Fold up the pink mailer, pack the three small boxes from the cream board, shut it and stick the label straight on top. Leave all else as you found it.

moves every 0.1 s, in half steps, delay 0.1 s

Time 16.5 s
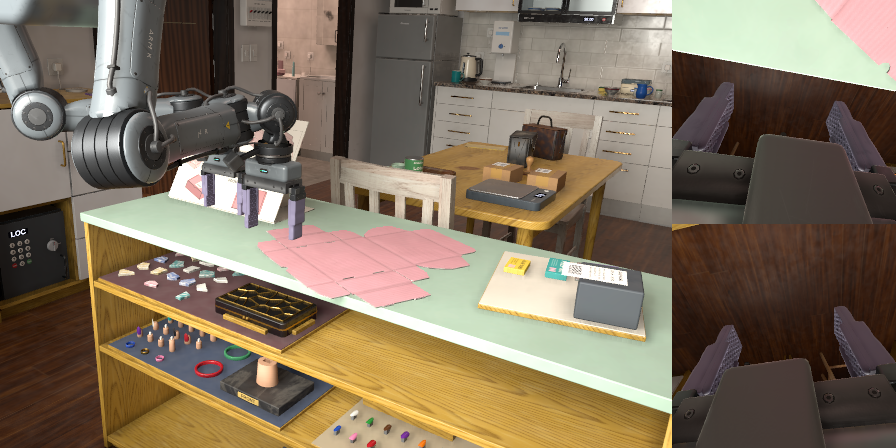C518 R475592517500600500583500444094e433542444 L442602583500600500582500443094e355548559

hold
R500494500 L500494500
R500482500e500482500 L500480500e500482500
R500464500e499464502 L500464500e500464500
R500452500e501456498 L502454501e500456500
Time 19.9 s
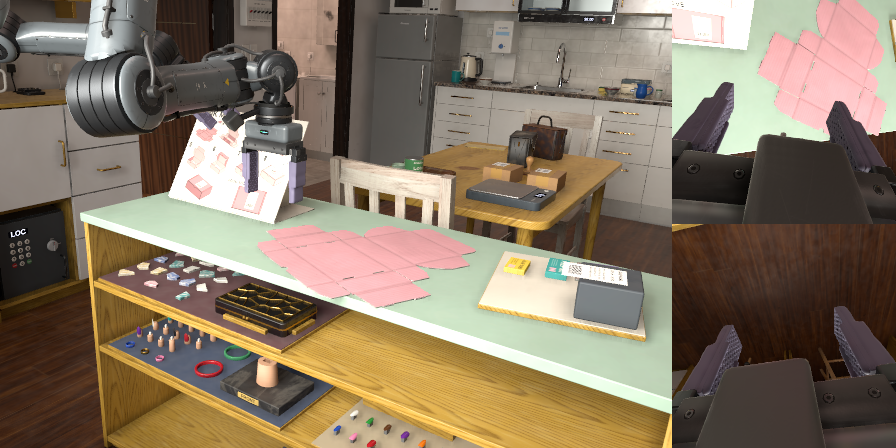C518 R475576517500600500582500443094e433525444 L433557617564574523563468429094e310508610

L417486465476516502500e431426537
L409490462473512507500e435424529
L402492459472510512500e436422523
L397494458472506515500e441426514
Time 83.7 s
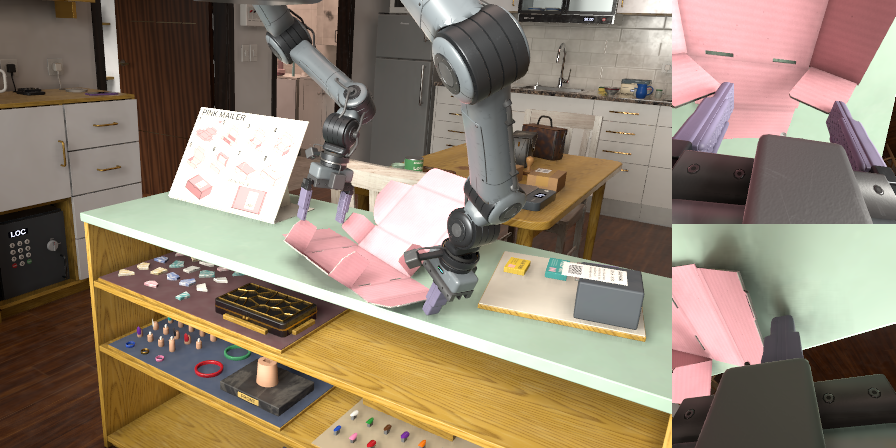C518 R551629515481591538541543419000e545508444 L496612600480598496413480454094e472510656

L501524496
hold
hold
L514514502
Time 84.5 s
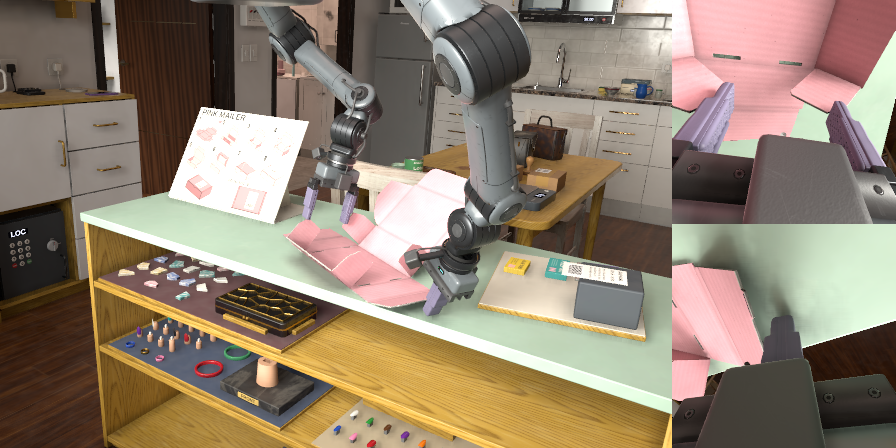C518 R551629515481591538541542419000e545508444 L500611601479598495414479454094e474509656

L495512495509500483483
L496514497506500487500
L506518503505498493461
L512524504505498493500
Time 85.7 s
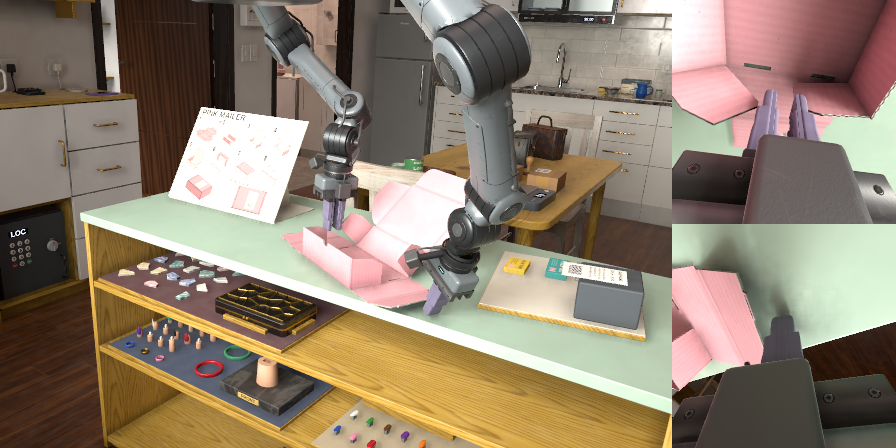C518 R551629515481591538541542419000e545508444 L503618603494600503412496453016e471511656

hold
R496460499497500495540
R489420504492500489540
R480418523490500486540
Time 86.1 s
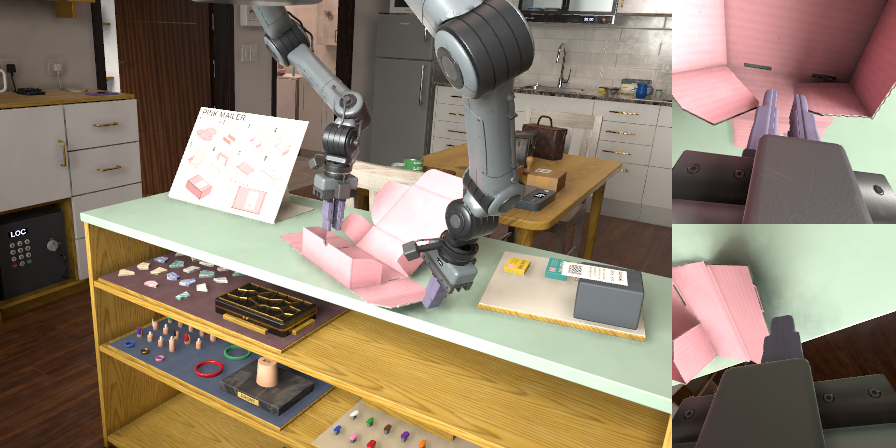C518 R550620515484592535543538418000e545503439 L503618603494600503412496453016e470511656

R468432550490502488540
R459446568490502488540
R458460576492500489540
R455470582492500489540
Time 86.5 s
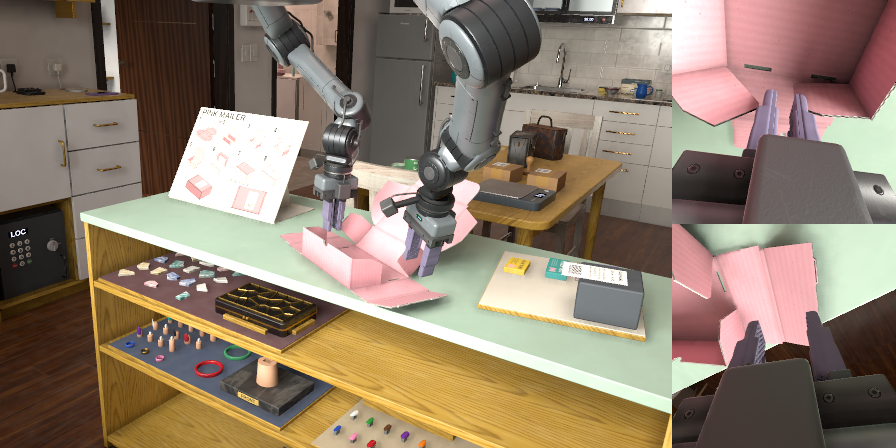C518 R542608529493596528546528416057e545505441 L503618602494600503412496453016e471511656

R453478582490500486528
R452488584490500486500e494558574
R452496584490502488500e491560586
R454504586492502489500
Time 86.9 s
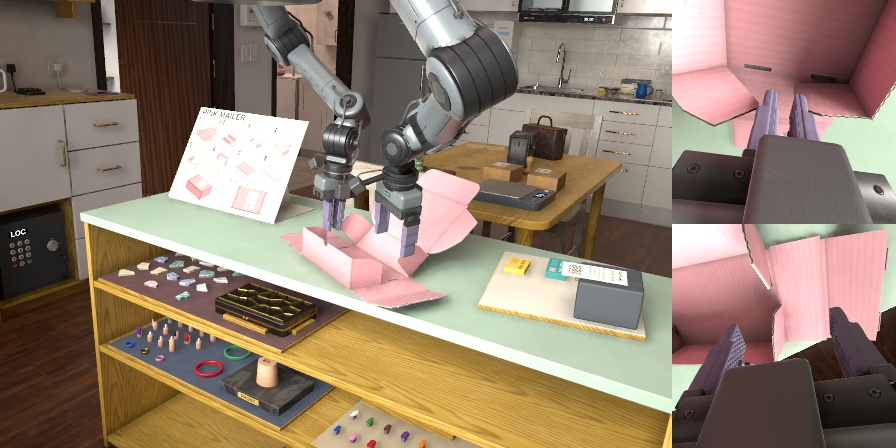C518 R532604547503598521547517414085e544518457 L503618603494600503412496453016e471511656

R455516582492500489500
R463540567490500488500
R474566551490502486500e495526584
R485586530490502486500e506514578
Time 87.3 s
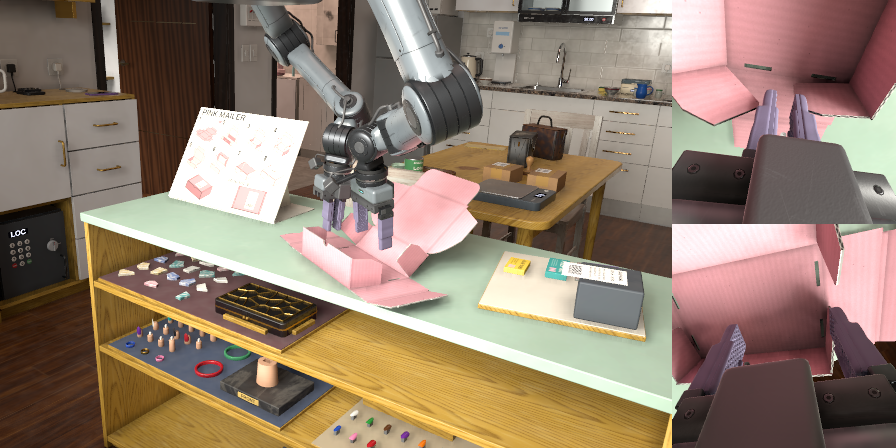C518 R524613562513598514548506412085e539528476 L503618603494600503412496453016e471511656

R496588515492500489500e504508567
R499568506
R500542500500500498500
R500522498
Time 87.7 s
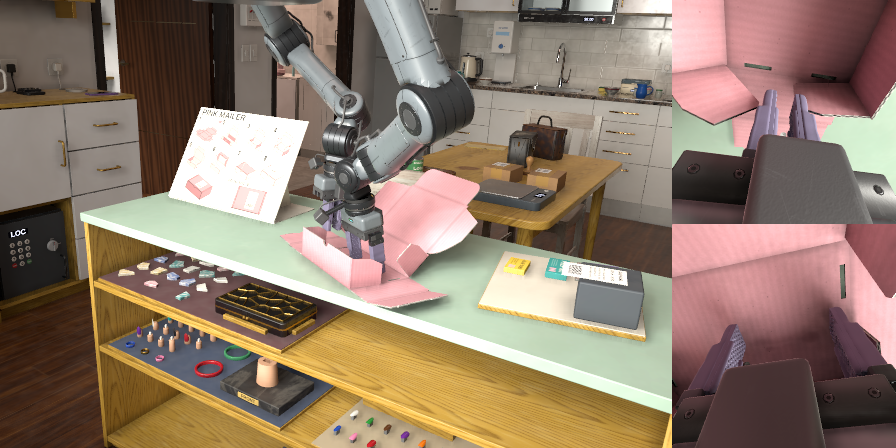C518 R524628565518598510548500412085e539529487 L503618603494600503412496453016e471511656

R498514498 L498500498
R500512498500500500500 L496482497
R500516498 L494464497500500500540
L500454500500500500540
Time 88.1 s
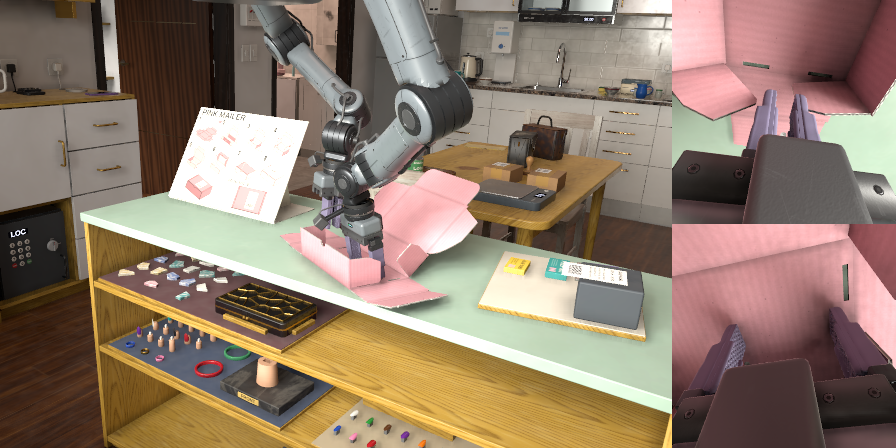C518 R524629565518598510548500412085e539529487 L502614602494600503412496453016e470510657

L506452499500500500540
L506454499500500500540
L510458502500500500540e517484509
L520476513499498506540
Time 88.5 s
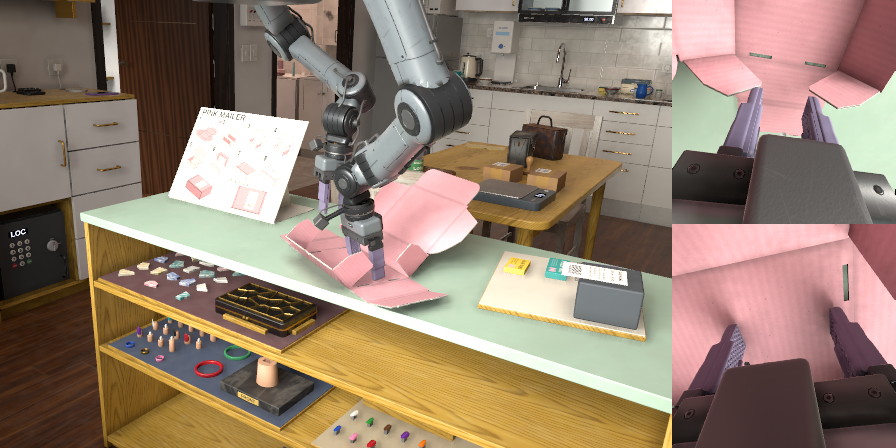C518 R524629565518598509548500412085e539529487 L504604602495600503412497453056e472507659

L527498522496498512539
L525518520494500513500
L520530515492500511500
L509530507495498507500
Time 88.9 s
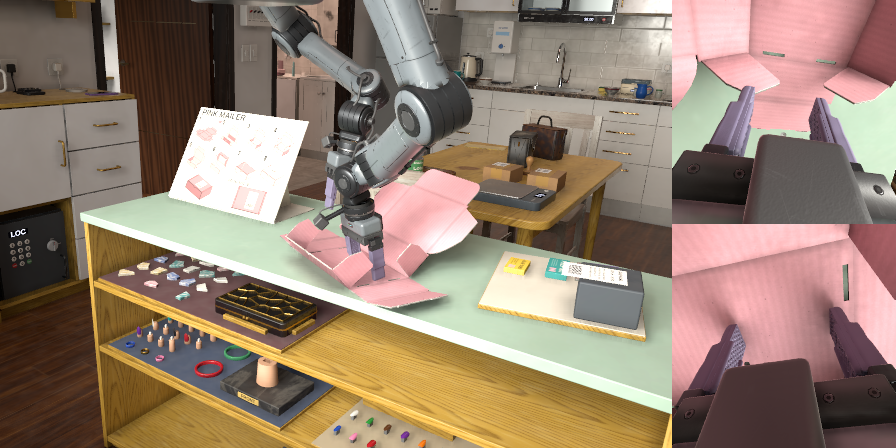C518 R524629565518598509548500412085e539530487 L509607606486599498413487453057e476506658

L499526504497500506500
L496514499
hold
hold
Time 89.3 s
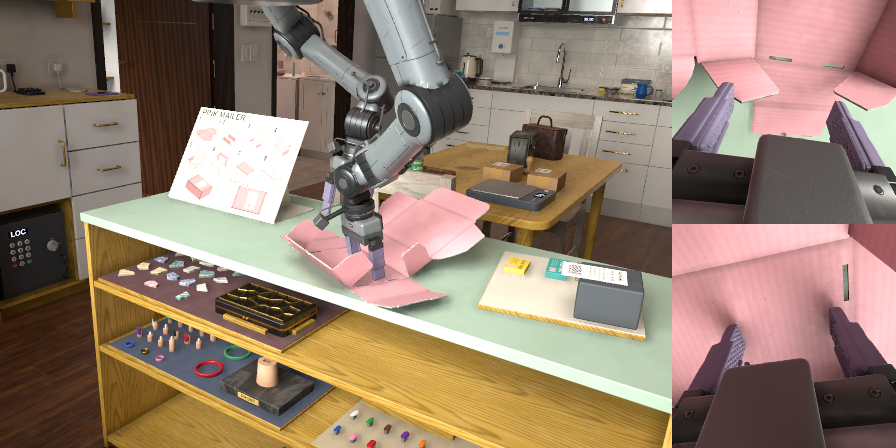C518 R524629565518598509548500412085e539530487 L511609607486599498413487452094e476507657

hold
L486512496497500506500
hold
hold
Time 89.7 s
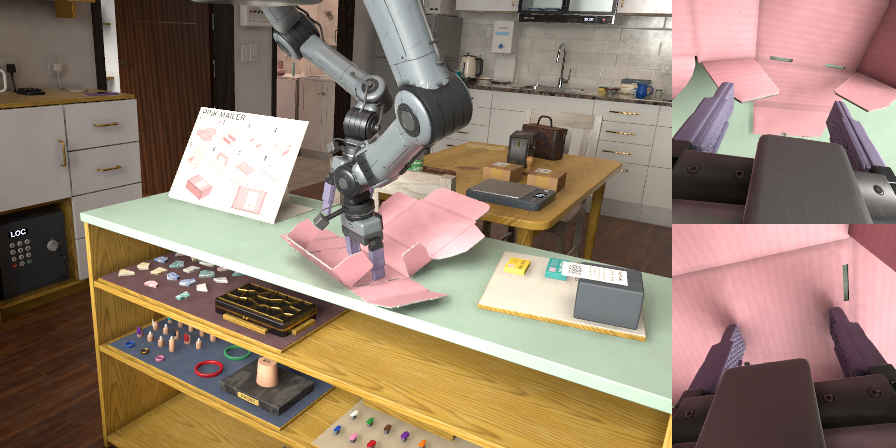C518 R524629565518598509548500412085e539530487 L511609607486599498413487452094e476507657

hold
L481510491
L472508485
L459508479497500508500
L451512474494500509500
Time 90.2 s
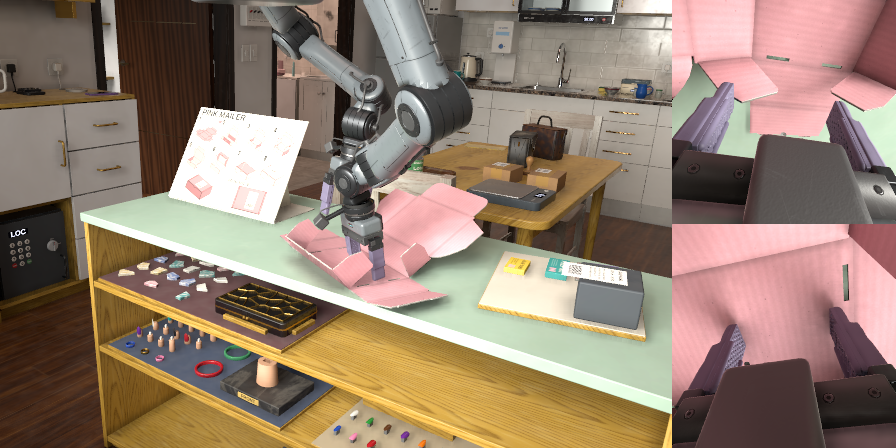C518 R524629565518598509548500412085e539530487 L508608605486599498413487452094e475507657

L451518474494500509500
L455522477
L464526482500500500500
L478526488503502492480
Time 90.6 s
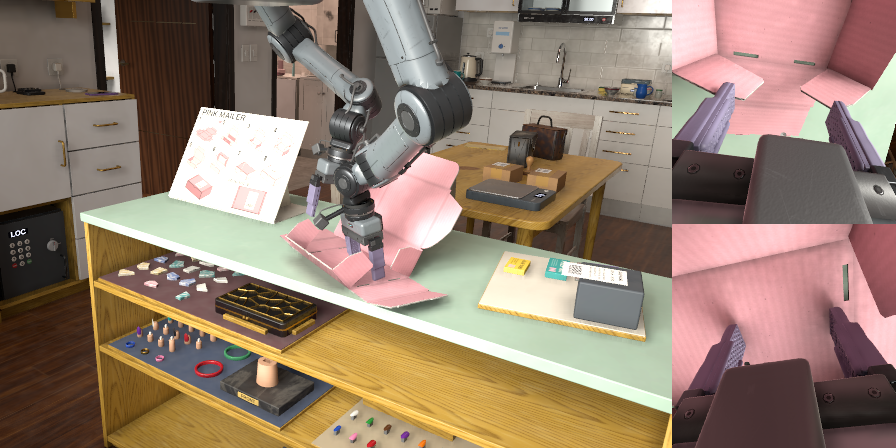C518 R524629565518598509548500412085e539530487 L499610600484599497414485452092e471510657

L496522499503502494500
L509520506500500498460
L513522508
L515526508501500496460
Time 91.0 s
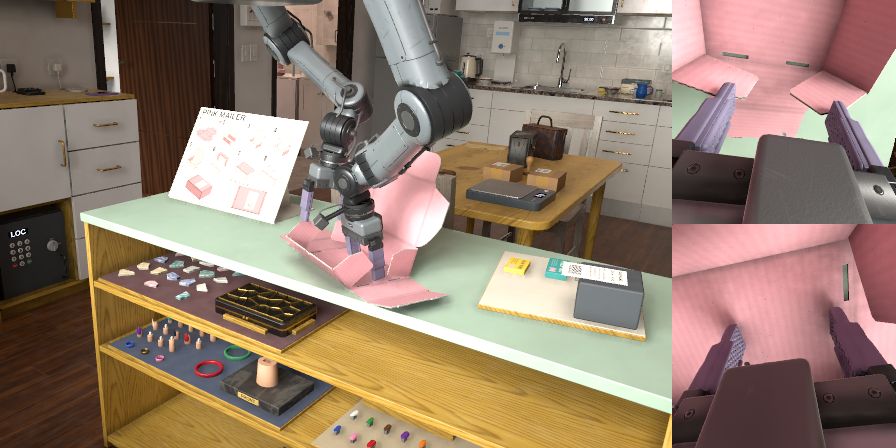C518 R524629565518598509548500412085e539530487 L499612600488599499413489452081e470510657

L509524506503500494464
L507522505505500493461
L505524505505500493500
L503524505503500492500
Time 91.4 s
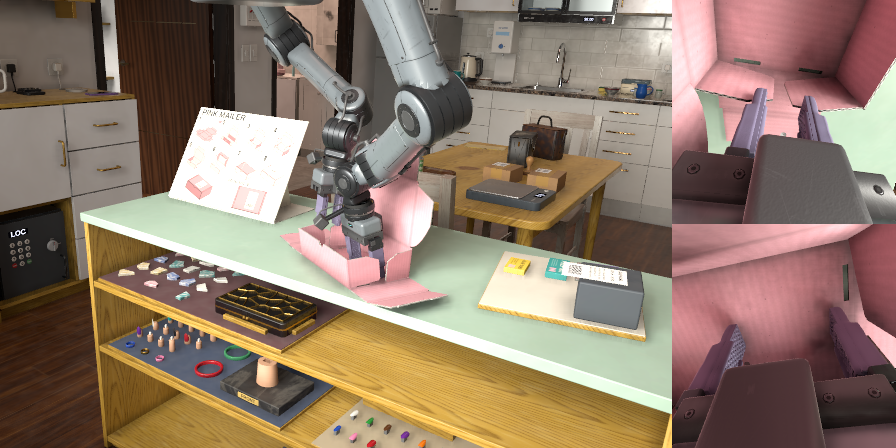C518 R524629565518598509548500412085e539530487 L501615601492600502413493452020e470511656

L498518502
hold
hold
L496514501503498494504
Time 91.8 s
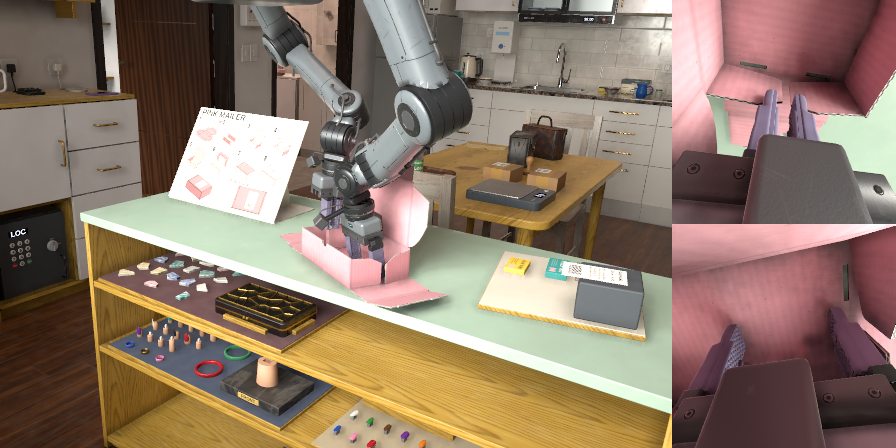C518 R524629565518598509548500412085e539530487 L502616602495600503412497452015e469511656

L496512501506500489500
L498512502508500487500e493498503
R500510498502500500460 L498510502508500489500
R500484498502500500460 L498510502503500492500
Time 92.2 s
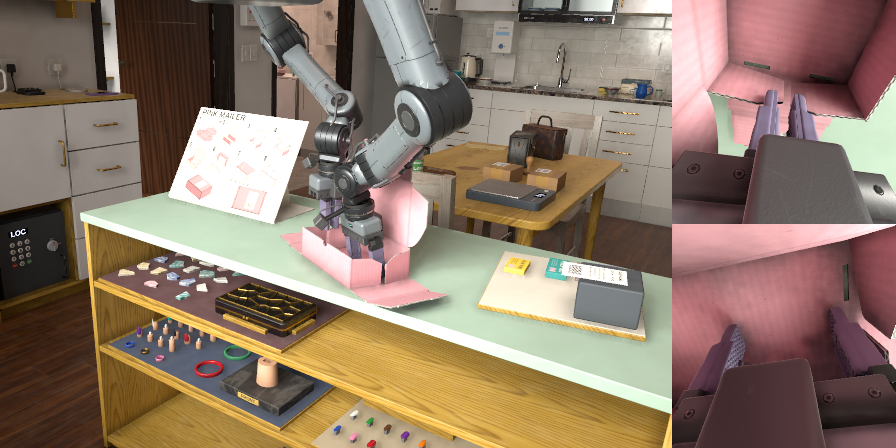C518 R524629565518598509548500412085e539529487 L502617602503600508412506452014e468511657

R500450498502500500460
R501420492e504494460
R505414483501500504460e496494449
R516426464505498509460
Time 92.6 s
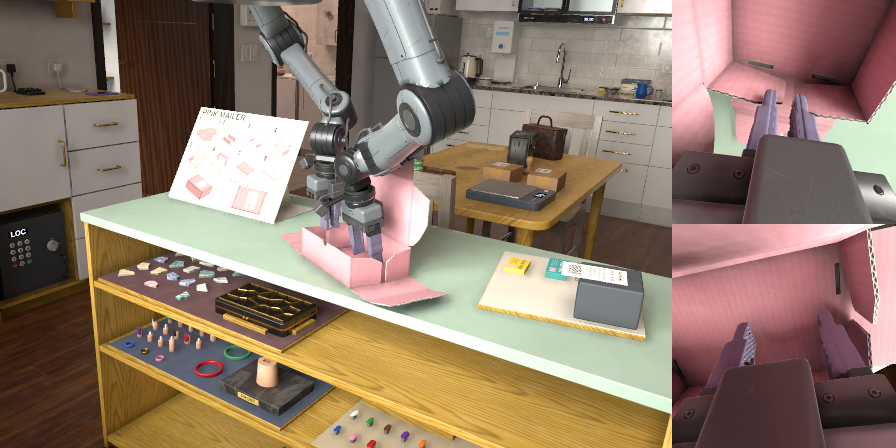C518 R524617564517598511548501412049e539528479 L502616602505599508412509453016e467511657

R527444444508498511460
R538468427510498514473
R543488420510498514500
R546498416510498514500e530440414
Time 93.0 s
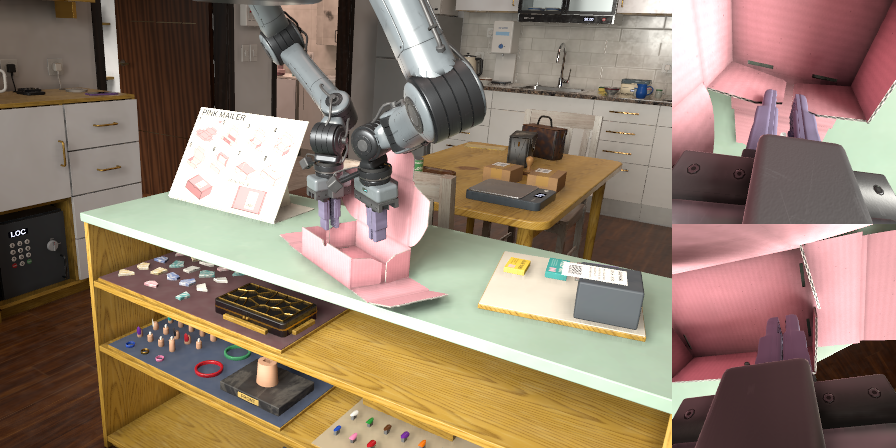C518 R530606551508598517548511413000e541521459 L502616602505599508412509452017e467511657

R546502416510498514500e527436419
R545504418510498514500
R543508420510498514500
R543520420510498514500
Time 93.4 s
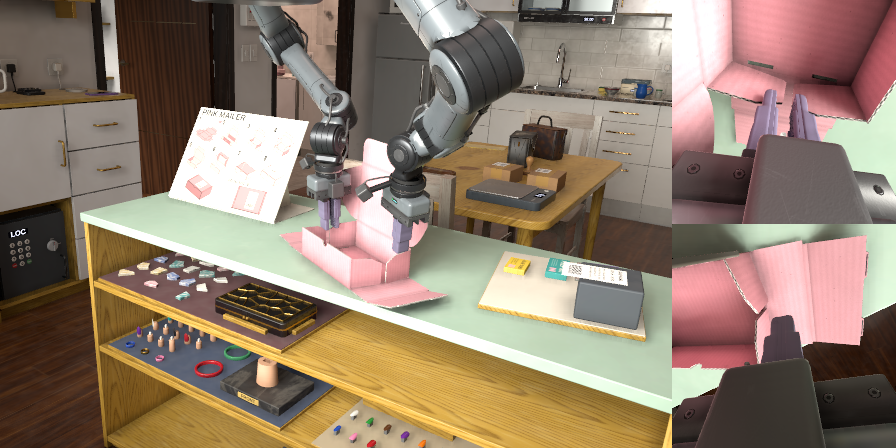C518 R539607533498597525548523415000e545507443 L502616602505599508412509452016e467511657

R542532424510498514500
R537546431510498514500
R531558442510498514500
R520574465510498514500
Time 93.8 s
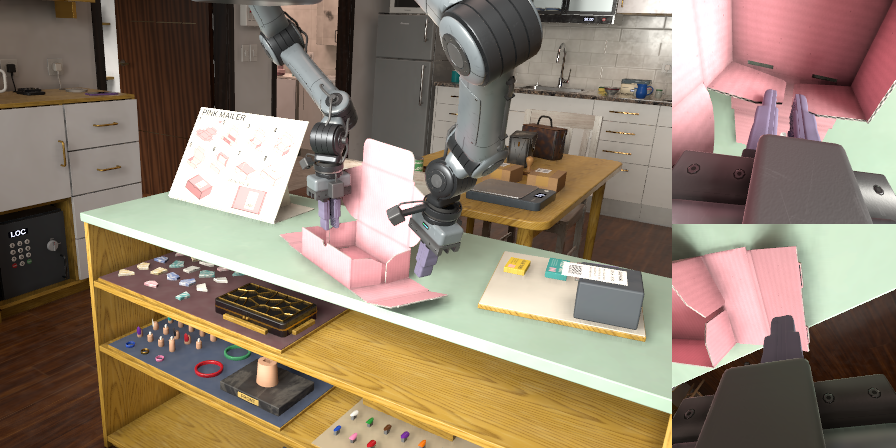C518 R548615517487594532546534418000e545502438 L502616602505599508412509452016e467511657

R508580485510498514500
R500550498
R500516498
L498510498
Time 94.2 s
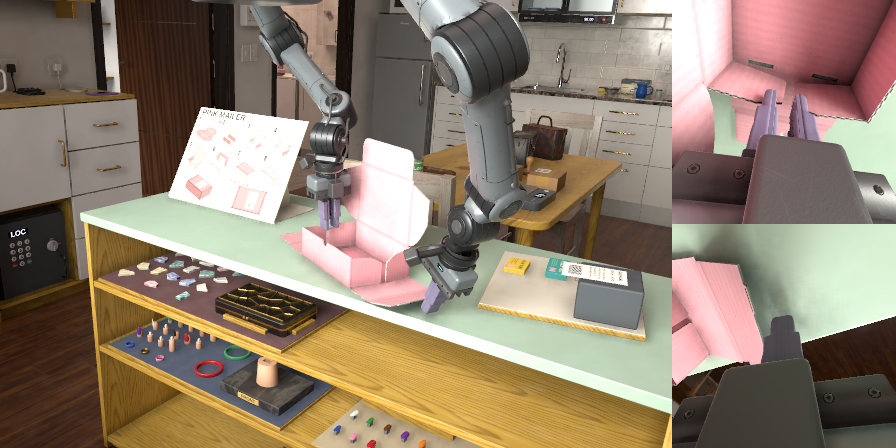C518 R550628515479591537544542421000e544508443 L502616602505599508412509452016e467511657

hold
L500500498
hold
hold
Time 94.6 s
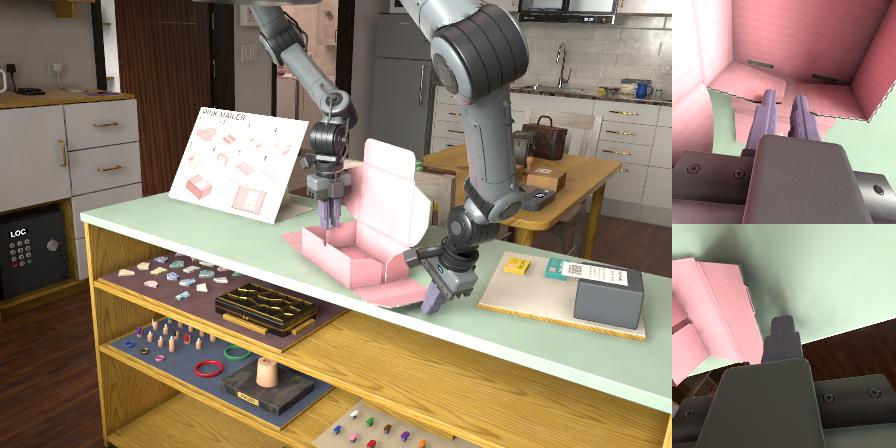C518 R550628514480591537544542421000e544508443 L502616602505600508412509452019e467511657

hold
L500500500
hold
hold
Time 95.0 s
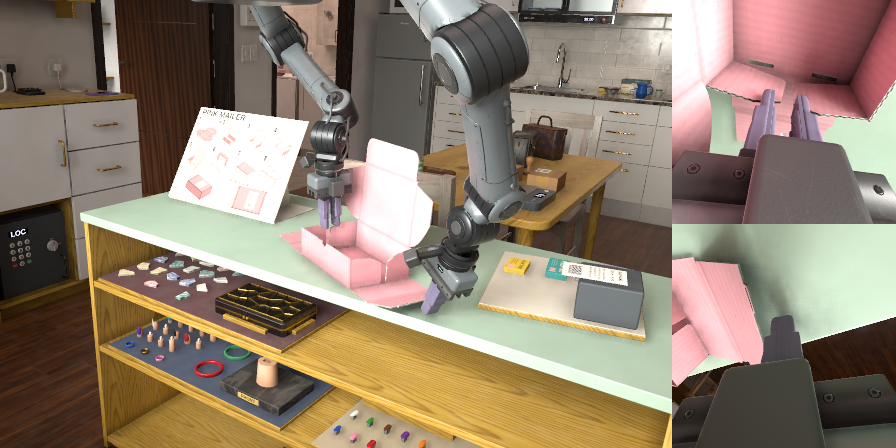C518 R550628514480591537544542421000e544508443 L502615602505600508412508452019e467511658

hold
L500500500
hold
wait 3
R492506513 L500502500500500500504
